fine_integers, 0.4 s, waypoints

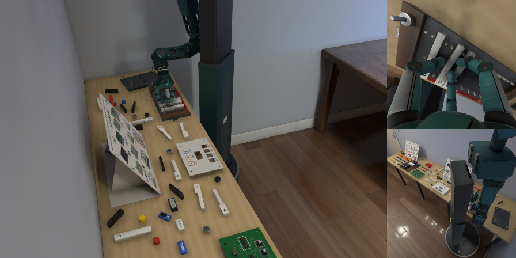R 79 206 44, -7 5 -100, 71 -70 -8, 27, tips 0 -24 152, 18 10 151, -18 10 152. Base. Camera -790 1507 954, 39 -72 -58, -89 -46 -3
7878,20641,4385,-28332,-11767,683,2683,0,-2385,15237,1784,1030,15131,-1792,1035,15152,0,0,0

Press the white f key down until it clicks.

8072,20436,4533,-28375,-11776,678,3930,0,-2336,15255,2584,1530,15431,-2638,1461,15443,1,-1,2
